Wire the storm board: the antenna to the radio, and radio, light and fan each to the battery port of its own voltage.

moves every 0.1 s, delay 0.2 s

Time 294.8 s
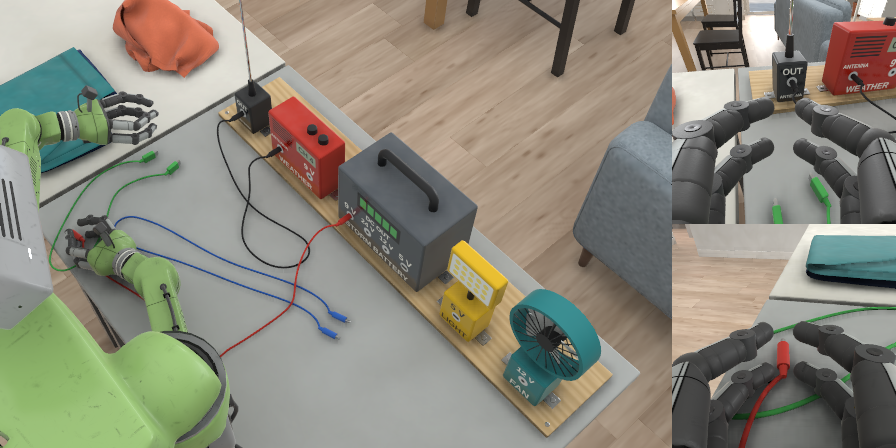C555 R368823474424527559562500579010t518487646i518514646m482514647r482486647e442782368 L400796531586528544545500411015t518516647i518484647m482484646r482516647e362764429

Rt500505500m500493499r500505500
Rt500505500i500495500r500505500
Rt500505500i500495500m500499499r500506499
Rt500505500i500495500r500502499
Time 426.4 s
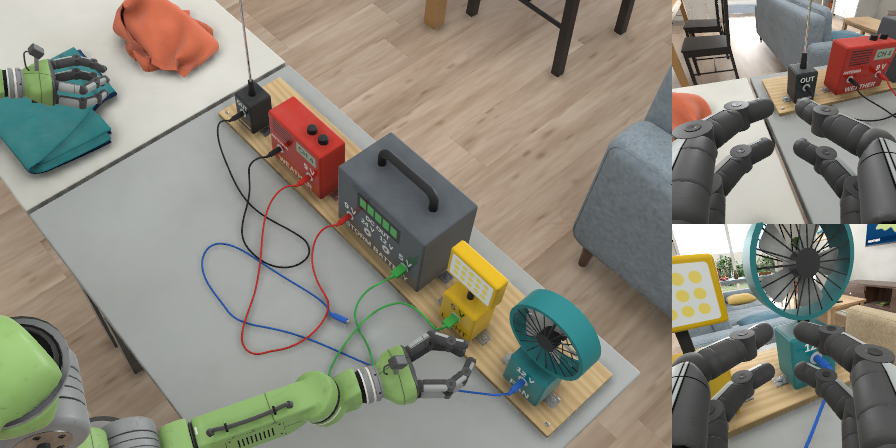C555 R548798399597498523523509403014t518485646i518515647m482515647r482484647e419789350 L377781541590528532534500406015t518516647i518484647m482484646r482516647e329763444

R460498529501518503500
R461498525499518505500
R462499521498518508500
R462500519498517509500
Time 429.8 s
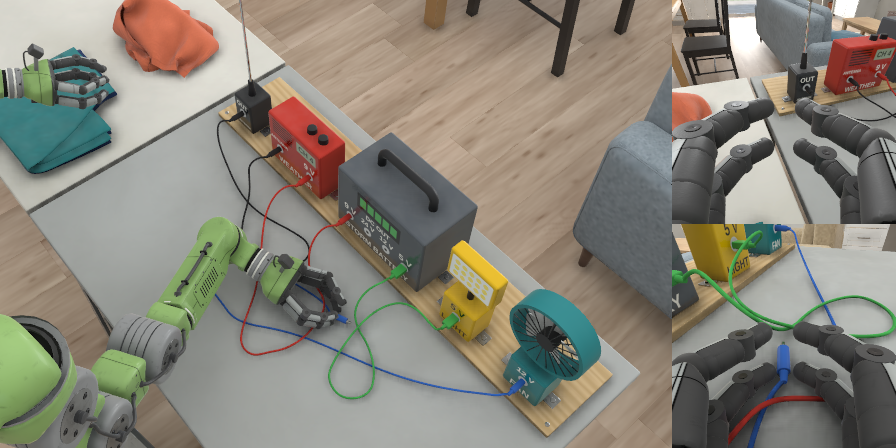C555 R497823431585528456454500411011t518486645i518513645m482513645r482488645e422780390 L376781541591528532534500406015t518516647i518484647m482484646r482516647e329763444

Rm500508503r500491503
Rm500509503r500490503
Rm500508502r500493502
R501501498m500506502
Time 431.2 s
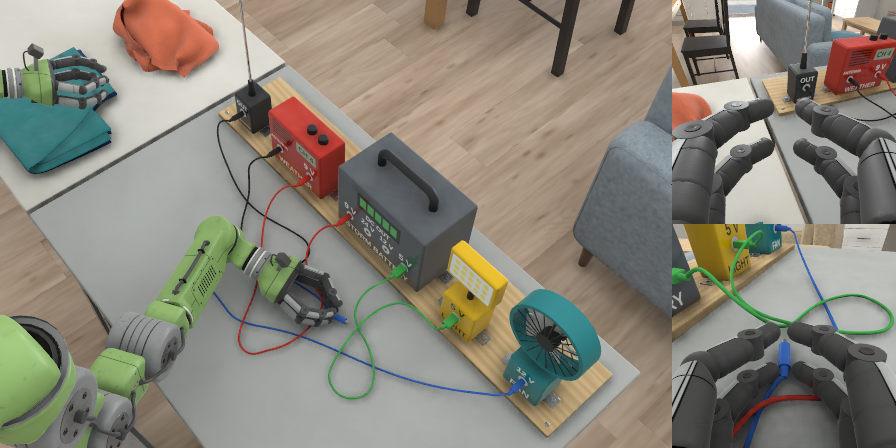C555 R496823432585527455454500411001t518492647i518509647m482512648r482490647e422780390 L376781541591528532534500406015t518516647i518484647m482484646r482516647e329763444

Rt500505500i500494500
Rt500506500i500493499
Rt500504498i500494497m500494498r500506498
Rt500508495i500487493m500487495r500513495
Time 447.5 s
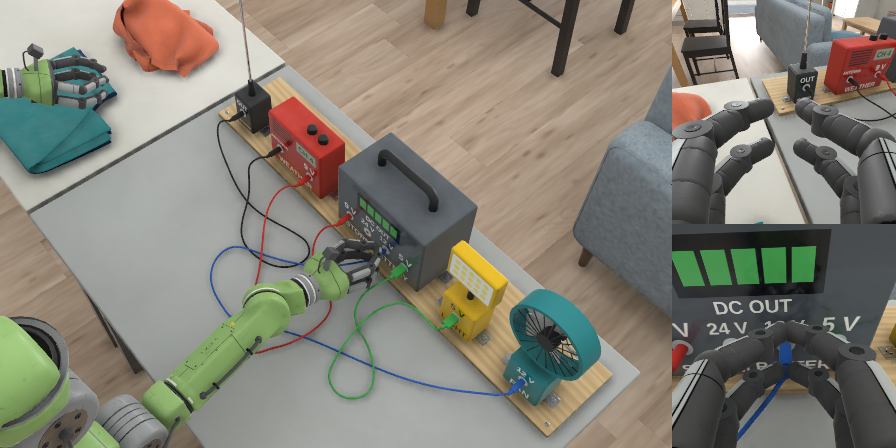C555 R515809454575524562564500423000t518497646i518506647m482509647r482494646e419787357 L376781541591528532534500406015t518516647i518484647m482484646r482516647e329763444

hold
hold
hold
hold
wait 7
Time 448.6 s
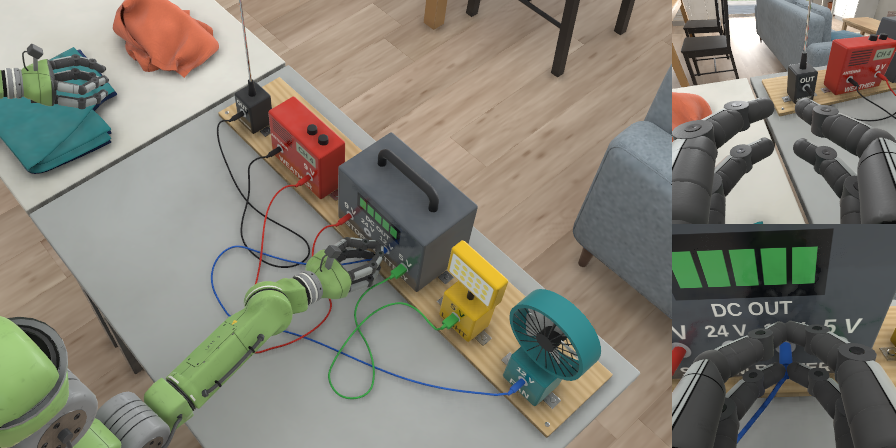C555 R516809455575525562564500423000t518497646i518506647m482509647r482494646e420787358 L376781541591528532534500406015t518516647i518484647m482484646r482516647e329763444

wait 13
R504498501
R502498500
R501498500
R500498499
hold
R500498498
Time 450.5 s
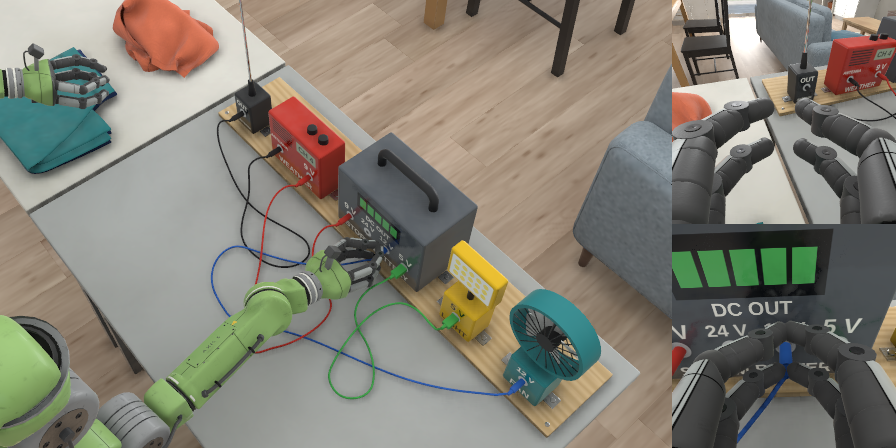C555 R516809455575524562564500423000t518497646i518506647m482509647r482494646e419787357 L377781541591528532534500406015t518516647i518484647m482484646r482516647e329763444

hold
hold
hold
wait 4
R500499499
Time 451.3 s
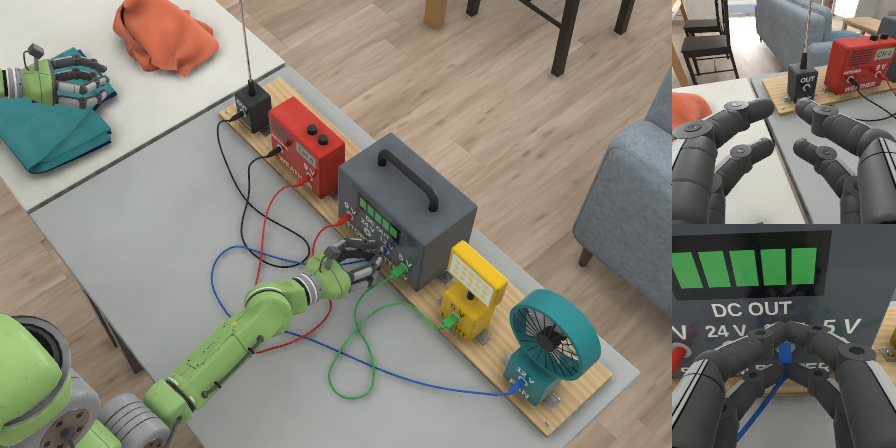C555 R516809455575524562564500423000t518497646i518506647m482509647r482493646e419787357 L376781541591528532534500406015t518516647i518484647m482484646r482516647e329763444

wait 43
Rt500524484i500462473m500463475r500536475
Rt500508494i500482489m500481490r500517490
Rt500492499i500504498m500501498r500496499
Rt500488500i500510499m500506499r500491500
Rt500491501m500507500r500491500
Ri500507501m500506501r500493501
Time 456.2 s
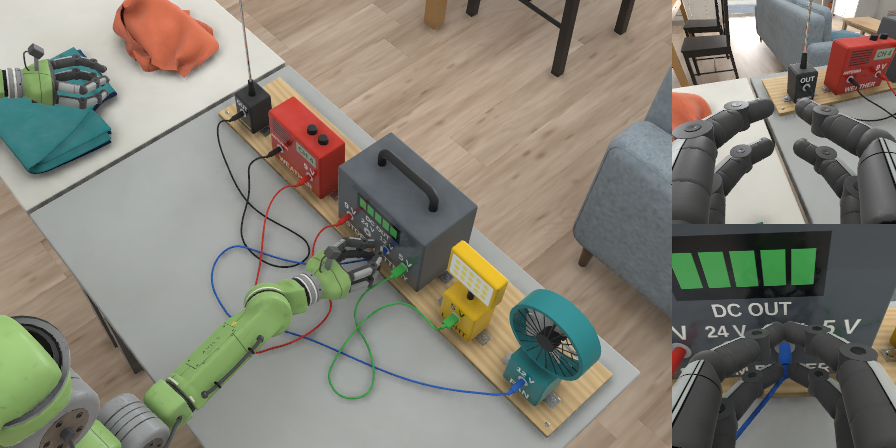C555 R516809455575523562564500423000t518492645i518507646m482510646r482490646e419787357 L377781541591528532534500406015t518516647i518484647m482484646r482516647e329763444

Rm500502501r500498501
hold
Rr500501500
hold
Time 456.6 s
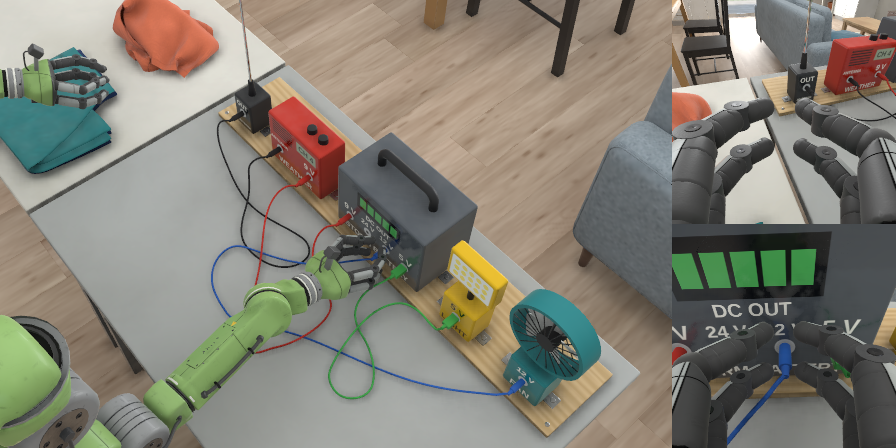C555 R516809455575523562564500423014t518485647i518515646m482516647r482484647e419787357 L376781541591528532534500406015t518516647i518484647m482484646r482516647e329763444

hold
R491497492
R481494485
R474486483500501500500
R470476487500503500500t500497500i500502501m500502500r500498500
R471470500500506500500t500492500i500508500m500508500r500493500
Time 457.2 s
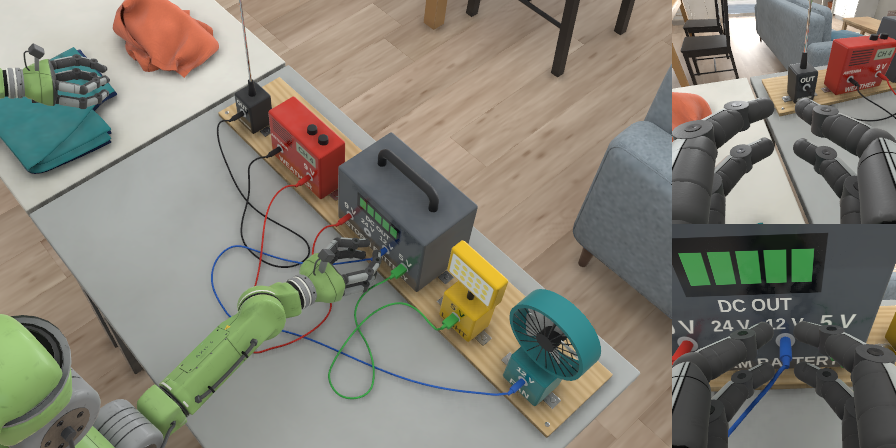C555 R510807451575524562564500423014t518485647i518515646m482516647r482484647e413787351 L377781541591528532534500406015t518516647i518484647m482484646r482516647e329763444

R473467514500509500500t500487500i500513500m500513500r500487500
R472471524500511500500t500486500i500515500m500515500r500485500
R469478528501511500500
R469483527501510500500
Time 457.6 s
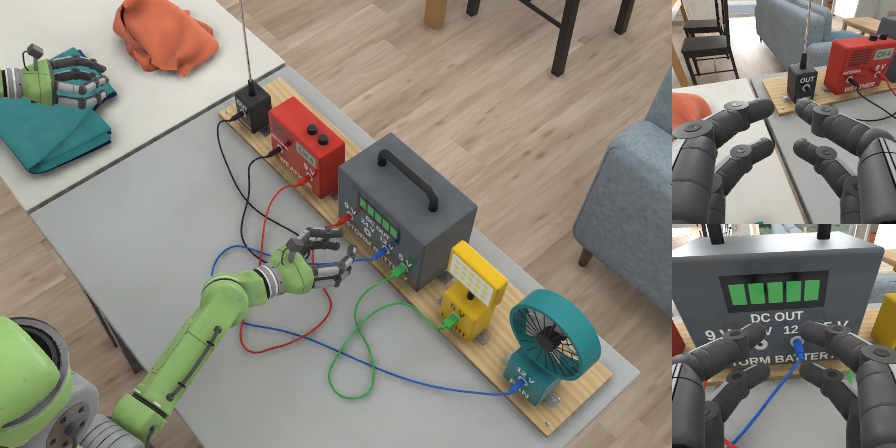C555 R498794453581524554556500417034t518474647i518525647m482525647r482475647e412787352 L376781541591528532534500406015t518516647i518484647m482484646r482516647e329763444

R471485524500509500500
R478489517500506500500
R486493511500503500500
R494497504
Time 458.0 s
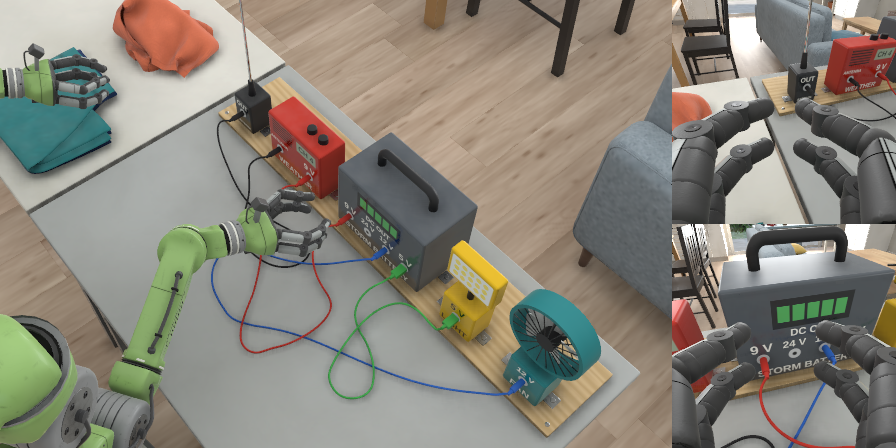C555 R487788463587523543544501410049t518467647i518532647m482533647r482467647e412785362 L377781541590528532534500406015t518516647i518484647m482484646r482516647e329763444

hold
hold
R500499499
R500499499
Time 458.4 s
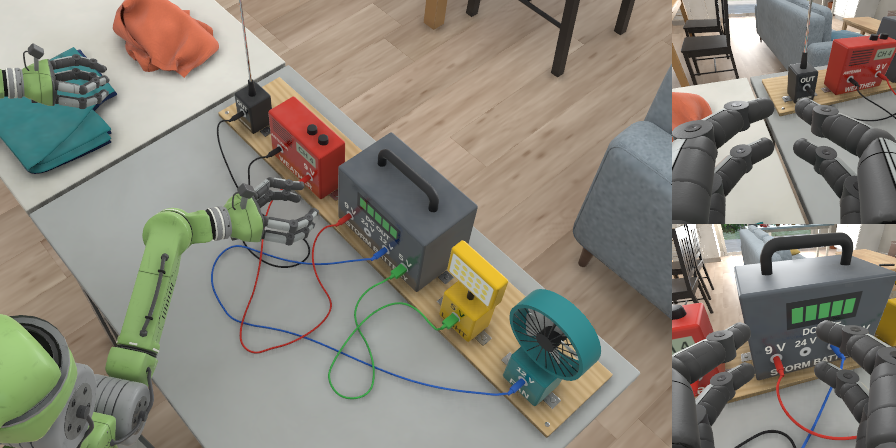C555 R483787466588523540541500409049t518467647i518533647m482533647r482467647e412784366 L376781541591528532534500406015t518516647i518484647m482484646r482516647e329763444

hold
hold
hold
hold
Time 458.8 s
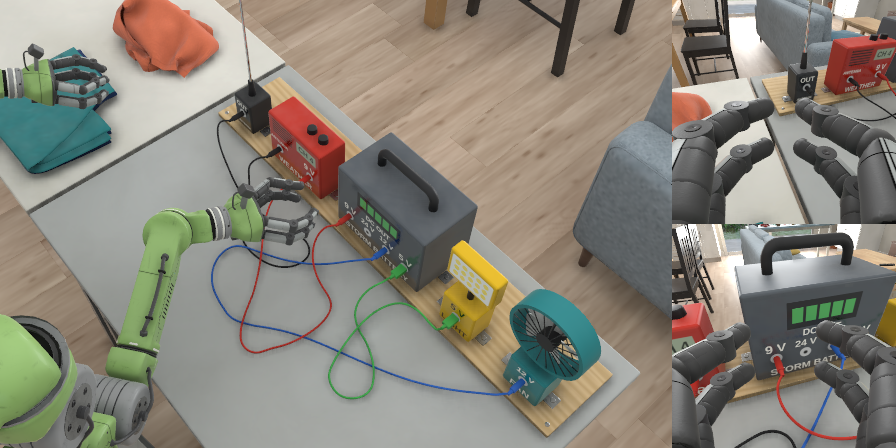C555 R483786466588523541542500409049t518467647i518533647m482533647r482467647e412784366 L376781541591528532534500406015t518516647i518484647m482484646r482516647e329763444

hold
hold
hold
hold
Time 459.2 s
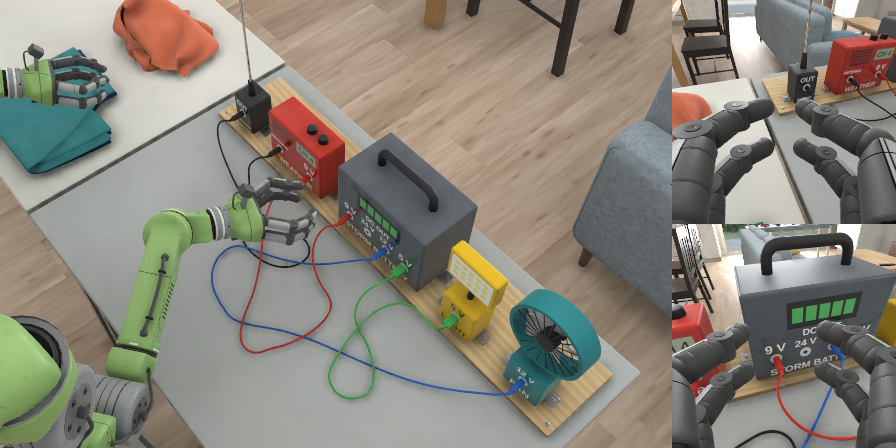C555 R483786466588523541542500409049t518467647i518533647m482533647r482467647e412784366 L376781541591528532534500406015t518516647i518484647m482484646r482516647e329763444

done
